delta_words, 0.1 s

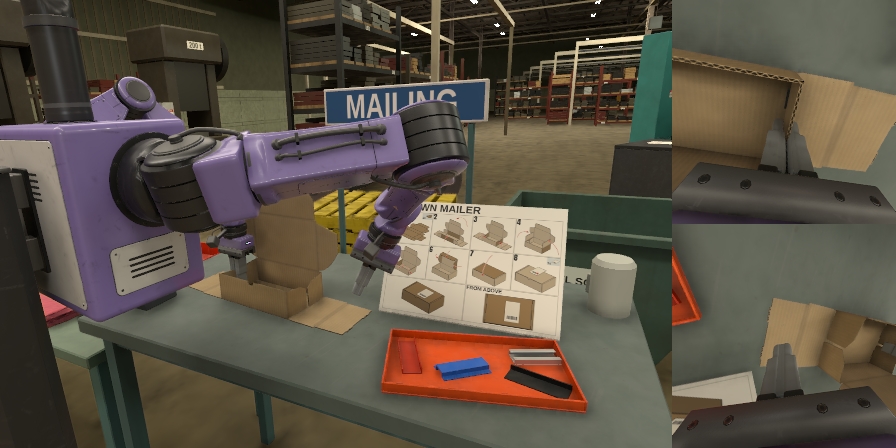R 33 388 869, -40 90 15, -90 -42 14, 0. L -283 442 1086, 1 100 0, -82 1 57, 6. Base. Camera 476, -1 27 96, 100 4 0

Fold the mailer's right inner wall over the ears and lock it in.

R right 17 down 14 near 12 tipnear 1 cw 12 tipleft 4 L left 3 down 1 away 2 tipnear 3 tipright 4 close 6 B500500500
